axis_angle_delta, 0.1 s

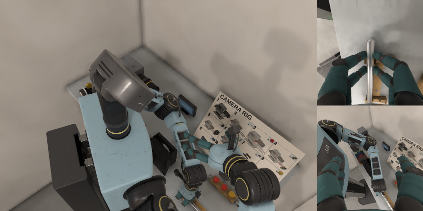R 282 -108 494, 4 84 -54, 96 -18 -22, 112, tips 19 -66 131, 19 66 131, -19 66 131, -19 -66 131. L 263 -108 27, -7 -2 -100, 94 34 -7, 8, tips 18 12 130, 19 -12 131, -19 -12 130, -19 12 130. Base. Camera 19 -397 1113, 23 58 -78, 93 -36 0

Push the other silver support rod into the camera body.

right position: 0.0 0.0 0.0; rotation: -0.64 -0.77 0.00 0.1
left position: 0.0 0.0 0.0; gripper: 0.0; thumb: 0.0 -2.6 -1.6; index: 0.0 4.0 -3.0; middle: 0.0 3.8 -2.8; ring: 0.0 -3.8 -2.8
base: 0.0 0.0 0.0
